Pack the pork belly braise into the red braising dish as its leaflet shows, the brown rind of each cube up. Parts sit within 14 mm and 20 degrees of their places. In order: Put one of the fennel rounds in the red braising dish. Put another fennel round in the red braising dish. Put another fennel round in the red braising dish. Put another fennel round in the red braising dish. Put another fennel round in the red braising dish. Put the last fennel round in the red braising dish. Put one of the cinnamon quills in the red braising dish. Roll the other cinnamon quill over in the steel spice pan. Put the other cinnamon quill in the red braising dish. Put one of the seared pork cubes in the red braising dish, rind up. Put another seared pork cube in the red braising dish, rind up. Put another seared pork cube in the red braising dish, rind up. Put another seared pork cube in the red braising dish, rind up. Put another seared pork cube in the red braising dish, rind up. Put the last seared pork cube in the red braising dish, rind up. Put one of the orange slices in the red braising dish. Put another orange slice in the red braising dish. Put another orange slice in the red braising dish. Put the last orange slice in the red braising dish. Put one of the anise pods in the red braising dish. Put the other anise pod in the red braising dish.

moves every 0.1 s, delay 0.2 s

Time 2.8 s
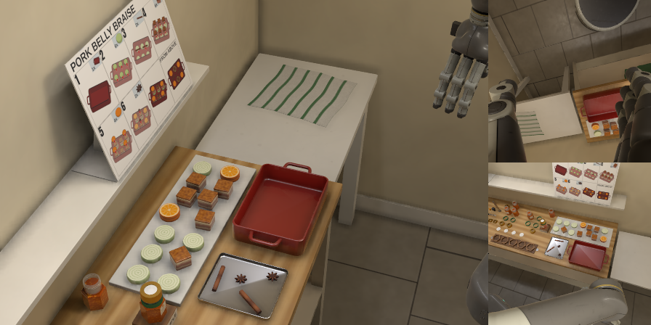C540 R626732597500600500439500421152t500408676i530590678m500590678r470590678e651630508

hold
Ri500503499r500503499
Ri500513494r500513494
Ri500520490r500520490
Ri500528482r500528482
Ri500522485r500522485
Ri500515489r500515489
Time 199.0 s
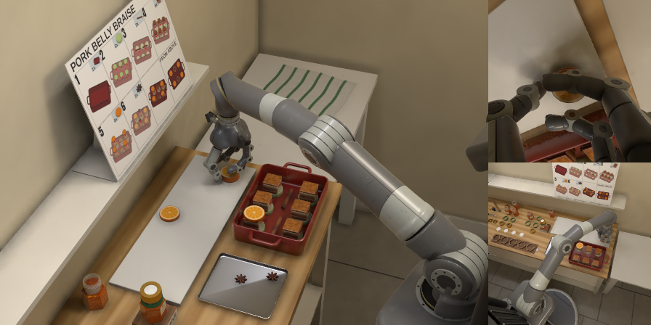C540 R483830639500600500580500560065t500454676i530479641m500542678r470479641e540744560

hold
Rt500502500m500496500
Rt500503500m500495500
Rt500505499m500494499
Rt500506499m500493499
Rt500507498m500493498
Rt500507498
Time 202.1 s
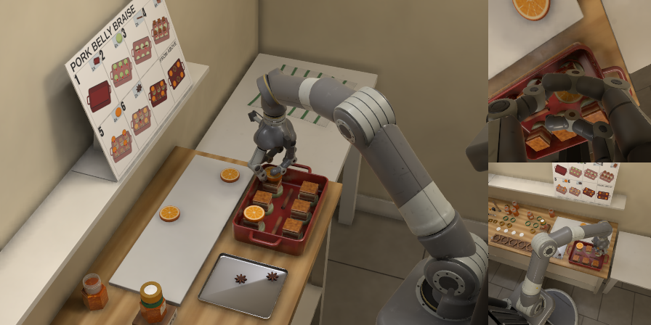C540 R513820624500600500581500559046t500464675i530479641m500534678r470479641e556713543

hold
hold
Rt500490500m500507500
Rt500489501m500507501
Rt500488501m500508501
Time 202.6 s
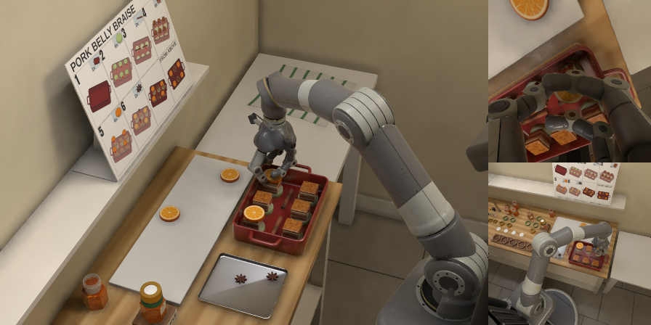C540 R513821624500600500581500559046t500464675i530479641m500534678r470479641e556714543

Rt500493500m500507500
Rt500498500
hold
hold
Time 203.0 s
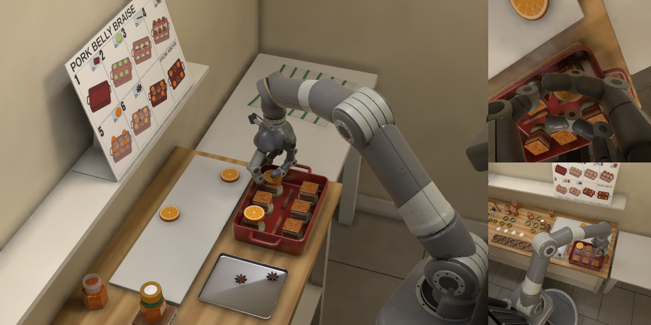C540 R513821624500600500581500559066t500453675i530479641m500542678r470479641e556714543

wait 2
R500489500
R500478500
R501474500
R500477500
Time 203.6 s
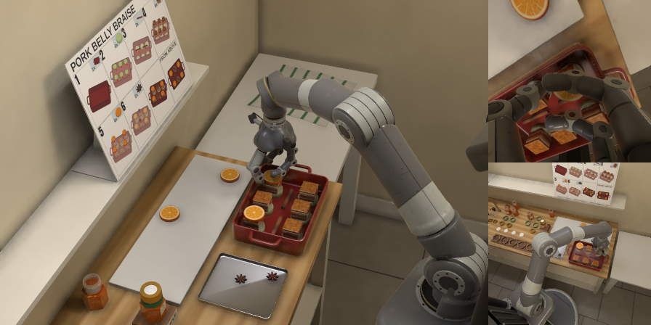C540 R513820624500600500581500559067t500453675i530479641m500544678r470479641e556713543

R500486500
hold
hold
hold
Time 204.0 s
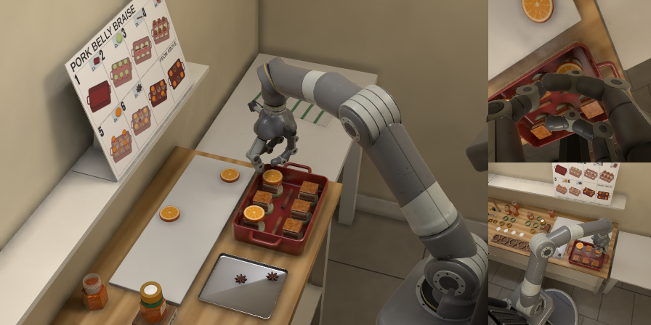C540 R513810624500600500581500559067t500453675i530479641m500544678r470479641e559711541

R496500502t500500499i500561541r500561541
R491500504t500503500i500641520m500495499r500641520
R487501506500500499500t500501495i500639505m500499495r500639505
R484501508t500502500i500593477m500497500r500593477
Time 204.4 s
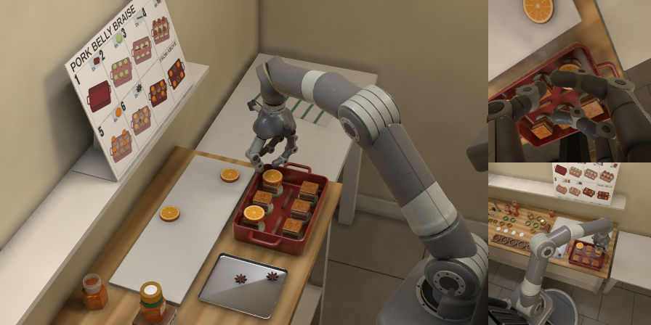C540 R512810624500600500581500559067t500454675i530502668m500544678r470502668e558711542

R479500509t500506499i500525485m500491499r500525485
R476500511t500499500i500508493m500500499r500508493
R474501513501500499500t500504498i500500499m500494496r500500499
R473502513501499499500t500507497i500494505m500490495r500494505
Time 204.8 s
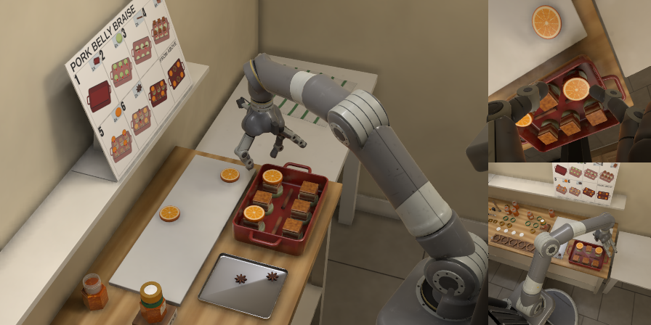C540 R504810628501600500581499559056t500458674i530620661m500538676r470620661e554716545

R472506512t500511497i500492506m500485496r500492506
R473510512t500497499i500504497m500506500r500504497
R477514511501500500500t500498499i500504497m500505500r500504497
R481516510t500493500i500508494m500512501r500508494
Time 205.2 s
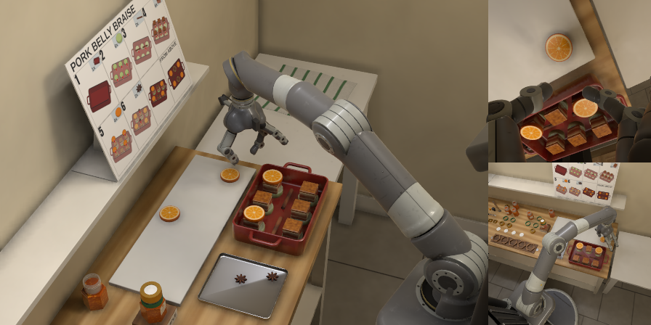C540 R492812634502600501580498560039t500464671i530615664m500527671r470615664e547727552

R484515507501500500500t500499499i500499501m500500499r500499501
R488513506t500496499i500503497m500507500r500503497
R491510504i500502498r500502498
R494507503
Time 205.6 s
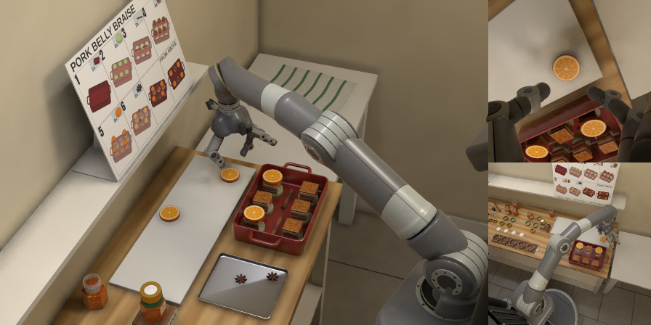C540 R484818638504600501580496560053t500459670i530622659m500536672r470622659e542739558

hold
hold
R500500500
hold
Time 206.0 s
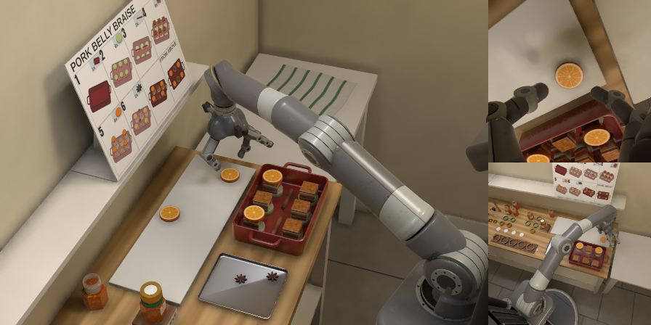C540 R482821639503600502580496560062t500457670i530625657m500542672r470625657e540743560

R500502500
R501509500500499500500
R501518500
R501524500
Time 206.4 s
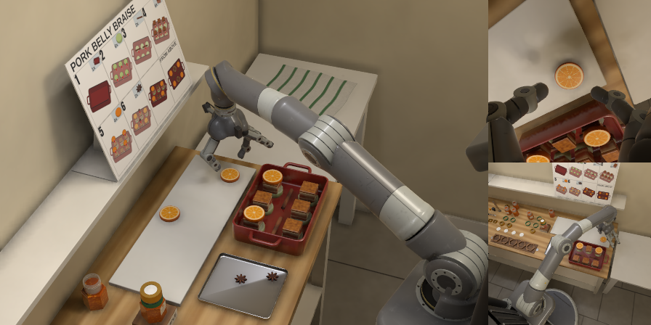C540 R482822639503600502580497560062t500457670i530625657m500542672r470625657e540743560

R501524500
R500519501
R500514501
R501507500
